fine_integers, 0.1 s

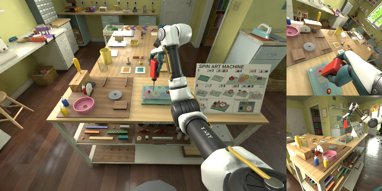R 607 -333 258, -3 7 -100, 98 20 -1, 36, tips 15 20 124, 23 71 125, 6 72 125, -11 43 56, -22 42 51. Base. Head -23 42. Camera 77 -37 617, 67 -28 -69, -39 -92 0
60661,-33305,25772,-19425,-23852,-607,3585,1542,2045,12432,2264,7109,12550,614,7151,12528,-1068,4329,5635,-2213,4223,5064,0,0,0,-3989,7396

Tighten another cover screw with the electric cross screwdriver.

60620,-38364,26278,-20971,-22593,-704,2115,1660,5437,11241,2099,5306,12023,562,5637,11961,-1077,4327,5611,-2167,4228,5066,4,0,0,-3987,7393
